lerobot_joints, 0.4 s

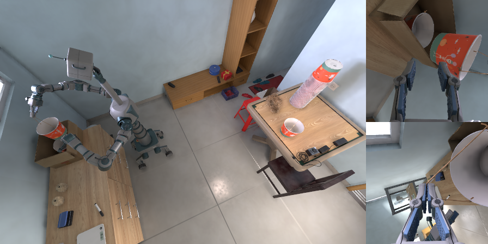R joints 119 30 -71 65 -76 67 86, 647 -87 1382, 58 64 -50, -33 -37 -87, 0. L joints 113 55 -79 113 -84 61 109, 525 130 1209, 55 -55 -63, 45 -45 77, 40. Torso joints 326. Base. Camera -210 1060 2314, -17 -49 -86, -90 43 -6
{"right_j1.pos": 119.1, "right_j2.pos": 29.5, "right_j3.pos": -71.4, "right_j4.pos": 65.2, "right_j5.pos": -75.7, "right_j6.pos": 66.9, "right_j7.pos": 85.7, "right_grip.pos": 0, "left_j1.pos": 112.8, "left_j2.pos": 54.9, "left_j3.pos": -79.1, "left_j4.pos": 112.6, "left_j5.pos": -84.3, "left_j6.pos": 61.2, "left_j7.pos": 109.0, "left_grip.pos": 42, "t1.pos": 326.2, "forward.pos": 0.0, "left.pos": 0.0, "turn_left.pos": 0.0}

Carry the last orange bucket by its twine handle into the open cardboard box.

{"right_j1.pos": 116.9, "right_j2.pos": 23.2, "right_j3.pos": -73.4, "right_j4.pos": 57.7, "right_j5.pos": -78.2, "right_j6.pos": 63.7, "right_j7.pos": 83.8, "right_grip.pos": 0, "left_j1.pos": 112.9, "left_j2.pos": 55.3, "left_j3.pos": -78.8, "left_j4.pos": 112.8, "left_j5.pos": -83.4, "left_j6.pos": 61.6, "left_j7.pos": 108.5, "left_grip.pos": 42, "t1.pos": 326.2, "forward.pos": 0.0, "left.pos": -0.2, "turn_left.pos": 0.0}
